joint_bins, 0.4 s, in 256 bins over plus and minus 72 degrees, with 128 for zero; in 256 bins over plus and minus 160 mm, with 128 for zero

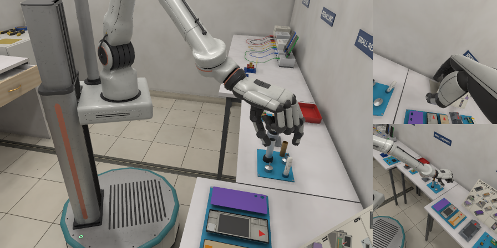R joints 59 17 111 -60 -17 55, 487 -554 214, 24 -29 -93, 71 -59 37, 33, tips 21 29 177, 21 104 178, 9 62 106, -14 57 94, -30 56 85. Torso joints 517. Camera 97 -1083 621, 20 83 -52, 98 -21 3

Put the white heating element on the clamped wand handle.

119 135 115 138 154 116 62 128 128 128 128 128 128 128 128 128 128 128 128 128 128 128 128
